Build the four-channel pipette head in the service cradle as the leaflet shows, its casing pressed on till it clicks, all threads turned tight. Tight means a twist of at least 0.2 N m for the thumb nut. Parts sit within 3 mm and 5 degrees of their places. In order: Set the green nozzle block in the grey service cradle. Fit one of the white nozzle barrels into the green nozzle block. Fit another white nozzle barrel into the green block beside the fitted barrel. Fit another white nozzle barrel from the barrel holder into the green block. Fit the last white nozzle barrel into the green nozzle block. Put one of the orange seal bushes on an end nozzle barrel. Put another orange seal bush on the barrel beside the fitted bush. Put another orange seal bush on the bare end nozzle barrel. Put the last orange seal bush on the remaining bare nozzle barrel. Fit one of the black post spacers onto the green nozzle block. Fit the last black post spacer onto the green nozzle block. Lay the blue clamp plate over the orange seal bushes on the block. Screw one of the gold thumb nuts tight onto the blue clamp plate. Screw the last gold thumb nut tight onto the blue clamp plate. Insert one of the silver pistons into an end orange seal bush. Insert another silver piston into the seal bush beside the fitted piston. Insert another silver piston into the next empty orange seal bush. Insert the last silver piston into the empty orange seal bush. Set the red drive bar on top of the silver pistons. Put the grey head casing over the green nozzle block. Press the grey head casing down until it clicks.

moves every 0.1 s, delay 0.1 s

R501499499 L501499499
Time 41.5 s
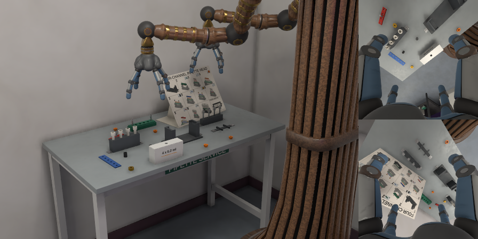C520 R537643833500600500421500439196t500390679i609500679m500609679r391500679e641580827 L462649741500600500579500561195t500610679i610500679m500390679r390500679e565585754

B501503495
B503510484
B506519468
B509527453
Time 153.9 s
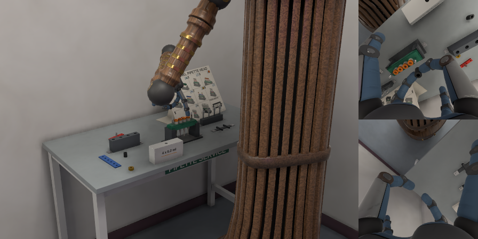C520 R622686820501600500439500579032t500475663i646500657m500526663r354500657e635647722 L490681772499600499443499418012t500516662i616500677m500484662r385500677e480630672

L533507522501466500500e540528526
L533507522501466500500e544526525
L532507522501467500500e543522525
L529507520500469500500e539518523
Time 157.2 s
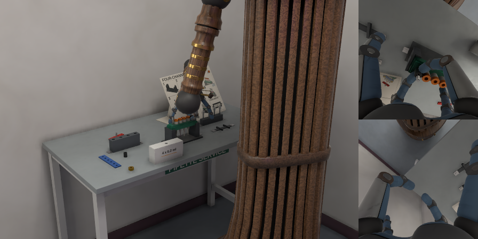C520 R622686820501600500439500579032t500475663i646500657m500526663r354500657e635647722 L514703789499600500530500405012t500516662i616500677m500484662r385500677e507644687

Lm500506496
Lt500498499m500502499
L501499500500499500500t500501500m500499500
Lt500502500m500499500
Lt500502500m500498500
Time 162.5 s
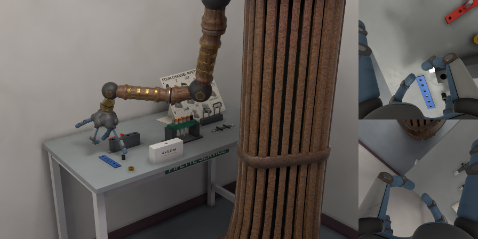C520 R622686820501600500439500579032t500475663i646500657m500526663r354500657e635647722 L400712745474596513546500589029t500524663i646500658m500476662r355500658e522644728

hold
hold
hold
L503488499500498499500
L505480497501496499500
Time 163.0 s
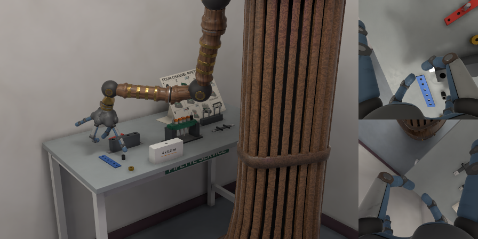C520 R622686820501600500439500579032t500475663i646500657m500526663r354500657e635647721 L400711745474596513546500589029t500524663i646500658m500476662r355500658e522644729

L509482494502490497500
L514490490503483494500
L519498487503476492500e506498512
L523504484503471491500e509497516
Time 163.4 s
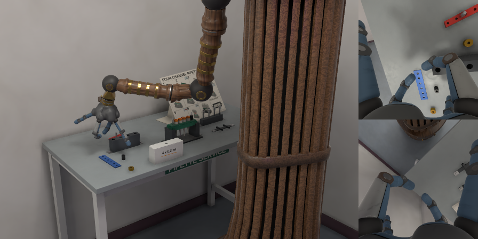C520 R622686820501600500439500579032t500475663i646500657m500526663r354500657e635647722 L404705742478597512527494596029t500524663i646500658m500476662r355500658e524644731

L526506483503469491500e509495520
L526506482502468491500
L526507483501468490500
L526507483500467490500
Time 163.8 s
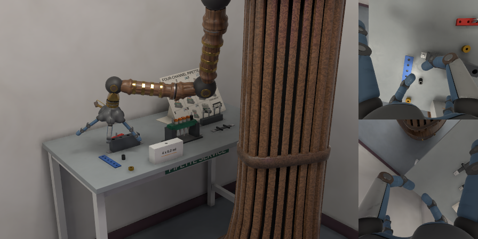C520 R622686820501600500439500579032t500475663i646500657m500526663r354500657e635647722 L415708734486599508479489597029t500524663i646500658m500476662r355500658e528641741

L526507483499467491500
L525507483498468492500
L523509484498471493500e500490521
L519513487498476494500
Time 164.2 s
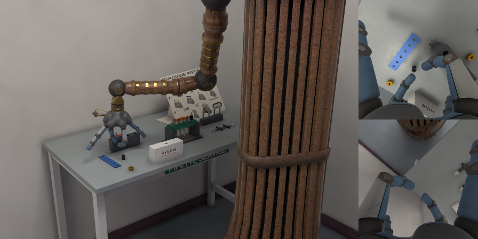C520 R622686820501600500439500579032t500475663i646500657m500526663r354500657e635647722 L426712727496600503435495576029t500524663i646500658m500476662r355500658e529636752

L513517491498484496500
L507519495498492498500
L503512498
L501503499
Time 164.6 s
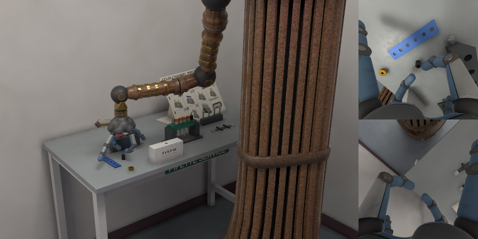C520 R622686820501600500439500579032t500475663i646500657m500526663r354500657e635647722 L430720723500600500421500561029t500524663i646500658m500476662r355500658e528635754

hold
hold
hold
L501507500
L500515500
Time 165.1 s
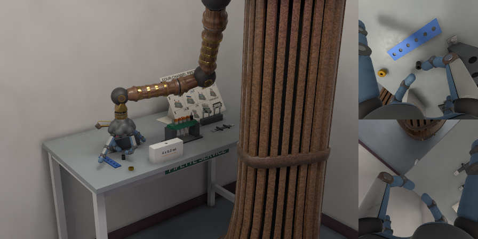C520 R622686820501600500439500579032t500475663i646500657m500526663r354500657e635647722 L430720723500600500421500561029t500524663i646500658m500476662r355500658e528635754

L500518500
L500515499
L501509499
L502502500501500501500
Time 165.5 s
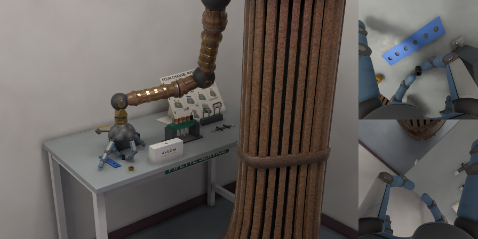C520 R622686820501600500439500579032t500475663i646500657m500526663r354500657e635647722 L430728723501600500421501561029t500524663i646500658m500476662r355500658e527636752

hold
hold
Lt500497500m500502501
Lt500495500m500504501
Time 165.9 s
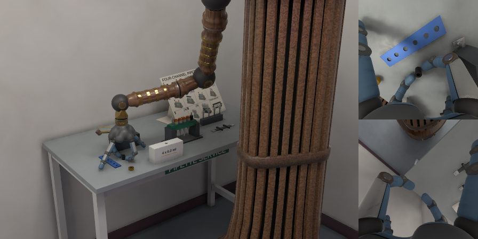C520 R622686820501600500439500579032t500475663i646500657m500526663r354500657e635647722 L430728724500600501421500561029t500524663i646500658m500476662r355500658e528636753

Lt500495500m500505500
Lt500495500m500506500
Lt500495500m500506500
Lt500495500m500505500
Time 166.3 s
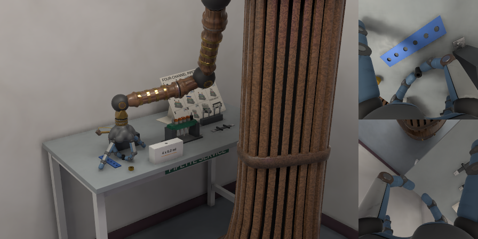C520 R622686820501600500439500579032t500475663i646500657m500526663r354500657e635647722 L430728724500600501421500561017t500518663i646500658m500481663r355500658e528636753

Lm500503499
Lt500498497i499500501m500504496r501500501
Lt500496495i493500506m500508493r506500505
Lt500494495m500511492r508500506
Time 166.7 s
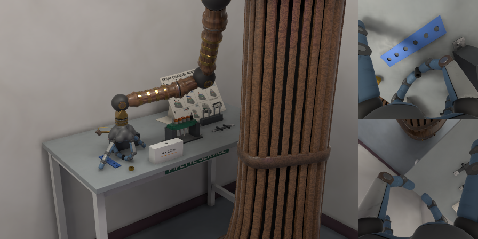C520 R622686820501600500439500579032t500475663i646500657m500526663r354500657e635647722 L430728724500600501421500561013t500516663i645500658m500483663r355500658e528636753

Li492500506m500509494r508500506
Li492500506r508500506
L501497499i492500506r508500505
L501487499i492500505r508500505
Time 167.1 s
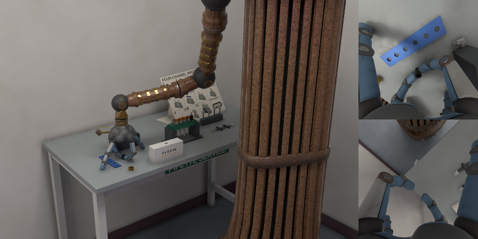C520 R622686820501600500439500579032t500475663i646500657m500526663r354500657e635647722 L430728724500600501421500561011t500515662i636500666m500484662r365500666e528636753

L502475500i492500505r508500505e504497504
L506463504500499500500i492500505r508500505e508495509
L512456508i492500505r508500505e513492515
L522459516i491500505r509500504
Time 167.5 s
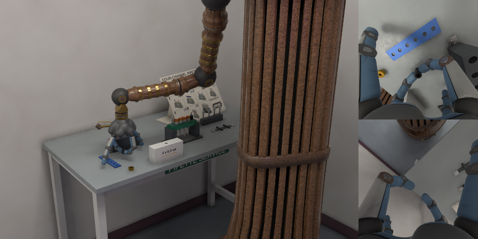C520 R622686820501600500439500579032t500475663i646500657m500526663r354500657e635647721 L432716725499600501420499560011t500515662i626500672m500484662r375500672e532634757

L531466524500499499500i494500503r508500504
L537475529499498499500
L539480532i497500501e539481524
L540482532500498499500e541480520
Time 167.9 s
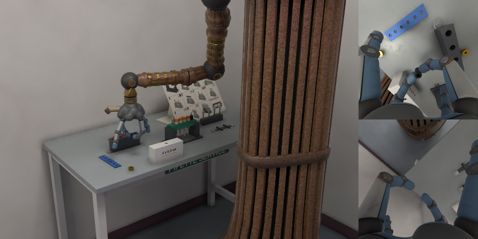C520 R622686820501600500439500579032t500475663i646500657m500526663r354500657e635647722 L445702735499600500419499559011t500515662i619500676m500484662r383500677e547626768

L540483531i497500501e541477519
L540483532500499499500e541474518
L541483532500498499500e542473516
L541483532e542472513
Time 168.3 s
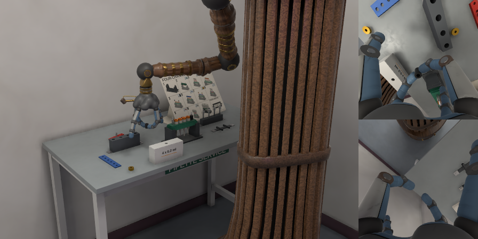C520 R623686820501600500439500579032t500475663i646500657m500526663r354500657e635647721 L462695749499600501418499557011t500515662i616500677m500484662r384500677e566615775

L540483532500499499500e541471510
L539483531499498499500e540470507
L537485530e538471505
L532489526500499499500e531475502
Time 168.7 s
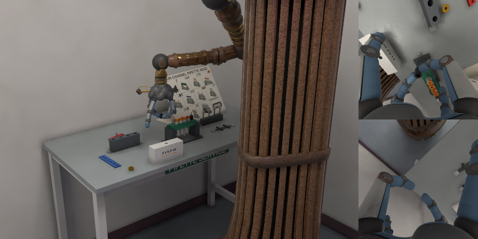C520 R623686820501600500439500579032t500475663i646500657m500526663r354500657e634647721 L479688763499600500416499554011t500515662i616500677m500484662r384500677e584602778

L525495520500499499500e523481500
L516506512e513491498
L507515505
L502511501
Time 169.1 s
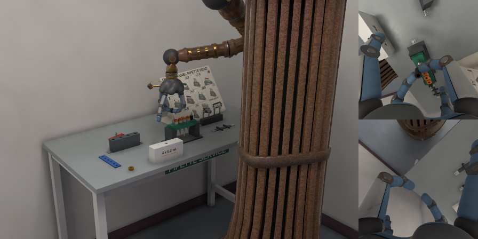C520 R623686820500600500439500579032t500475663i646500657m500526663r354500657e634647721 L489688771500600500416500554011t500515662i616500677m500484662r384500677e591598777

hold
L500500499
hold
hold
hold
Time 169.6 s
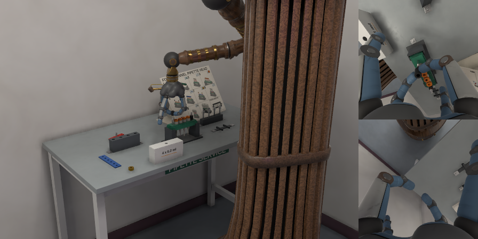C520 R623686820501600500439500579032t500475663i646500657m500526663r354500657e634647721 L489690771500600500416500554011t500515662i616500677m500484662r384500677e591598777

hold
hold
hold
L499500499
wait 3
L499501499
L499502499
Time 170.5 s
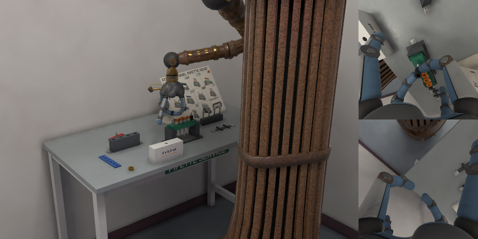C520 R623686820501600500439500579032t500475663i646500657m500526663r354500657e634647721 L489690771500600500416500554011t500515662i616500677m500484662r384500677e590598777

L499504498
L499505498
L499505499
L500505499t500494495m501508495
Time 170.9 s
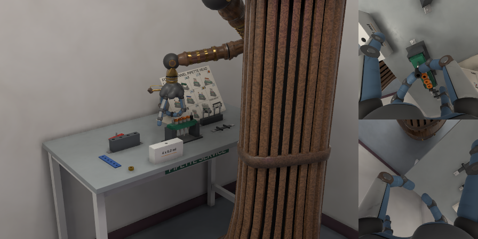C520 R623686820501600500439500579032t500475663i646500657m500526663r354500657e634647721 L488692771500600500416500554011t500515662i616500677m500484662r384500677e590599777

L500505499
L500505499
L500505499
hold
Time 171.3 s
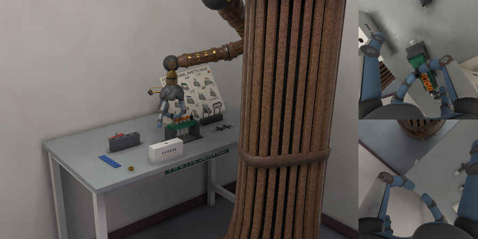C520 R623686820501600500439500579032t500475663i646500657m500526663r354500657e634647721 L489694771500600500416500554011t500515662i616500677m500484662r384500677e589600776

hold
L500501499
L500508499
L500516499e498507496
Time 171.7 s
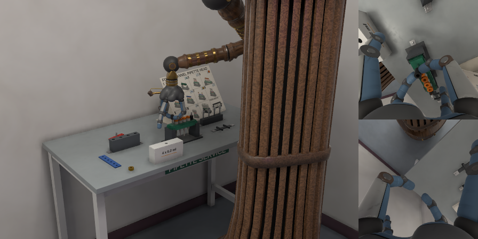C520 R623686820501600500439500579032t500475663i646500657m500526663r354500657e634647721 L489696771500600500416500554011t500515662i616500677m500484662r384500677e589600776

L500518499e497508495
L500515499e498506496
L500508499
hold
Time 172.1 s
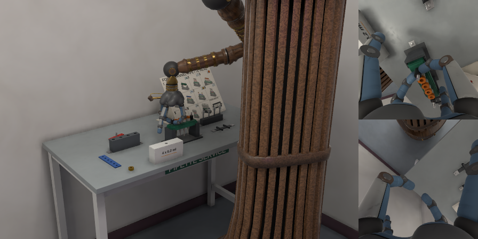C520 R623686820501600500439500579032t500475663i646500657m500526663r354500657e634647721 L489703771500600500416500554011t500515662i616500677m500484662r384500677e588603774

L500500499
hold
Lt500496497m500506496
Lt500499499m500502499
Lt500501500m500499500
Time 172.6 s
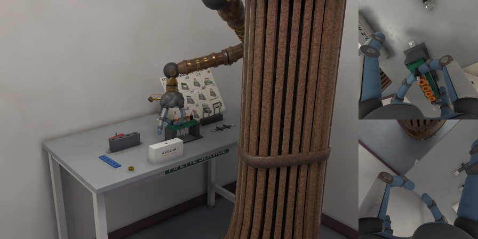C520 R623686820501600500439500579032t500475663i646500657m500526663r354500657e634647721 L489703771500600500416500554013t500516662i616500677m500483662r384500677e588603774

Lt500501500m500499500
Lt500502500m500498500
Lt500502500m500498500
Lt500506500i506500497m500494500r495500497
Lt500506500i516500491r484500491
Li520500488r483500490
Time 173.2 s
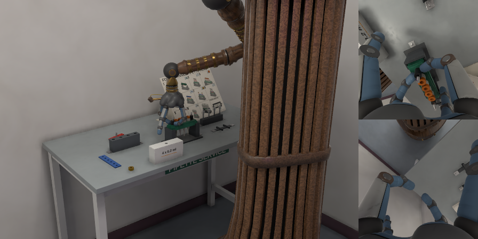C520 R623686820501600500439500579032t500475663i646500657m500526663r354500657e634647721 L489703771500600500416500554024t500522662i621500674m500478662r379500674e588603774

Lt500502501i520500488r484500490
Li515500489r487500491
Li510500493r490500493
Li505500495r492500494
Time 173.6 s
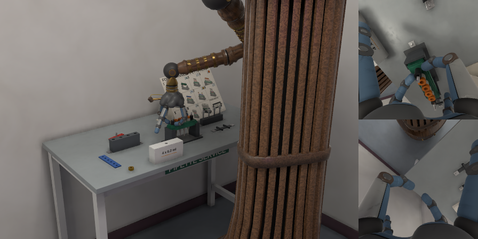C520 R623686820501600500439500579032t500475663i646500657m500526663r354500657e634647721 L489703771500600500416500554028t500524663i643500660m500476663r360500662e588603774

Li503500497r494500495
hold
L500497499t500503500m500497500
L500487499t500508500m500492500
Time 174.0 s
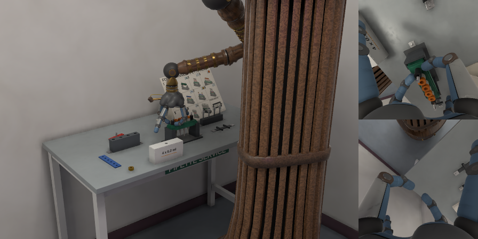C520 R623686820501600500439500579032t500475663i646500657m500526663r354500657e634647721 L489703771500600500416500554029t500524663i645500658m500476663r354500658e588603774

L499475499
L498462497500501500500e504491506
L495455494500504500500e501493505
L487460489500510500500e492504502
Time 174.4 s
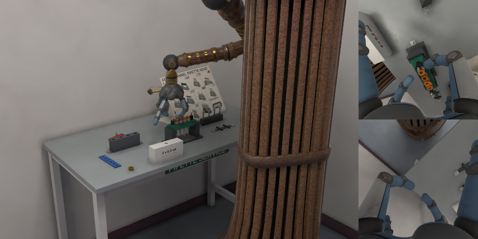C520 R623686820501600500439500579032t500475663i646500657m500526663r354500657e634647721 L487688770499600500417499556043t500532663i645500657m500469663r354500657e590599776

L477472482500517500500e480519497
L467490474500523499500e468536489
L460505469500528499500e459546480
L458515467500530500500e457548473
